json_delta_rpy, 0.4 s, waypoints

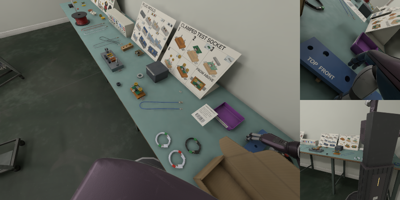R 419 -389 28, 0 0 -100, 54 84 0, 68, tips 13 -1 104, 20 80 105, 6 80 105, -9 34 56, -18 33 50. Base. Camera 115 24 601, 51 22 -83, 40 -92 0

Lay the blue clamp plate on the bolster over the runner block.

{"arm": {"position": {"x": -0.2, "y": -0.2, "z": -4.8}, "rotation": {"roll": -0.1, "pitch": -0.1, "yaw": 0.0}, "grip": 0.82, "thumb": {"thumb_x": 0.0, "thumb_y": 2.5, "thumb_z": 0.0}, "index": {"index_x": 0.0, "index_y": -1.9, "index_z": 0.0}, "middle": {"middle_x": 0.0, "middle_y": -2.4, "middle_z": 0.0}, "little": {"little_x": 0.3, "little_y": 0.0, "little_z": 0.1}}}
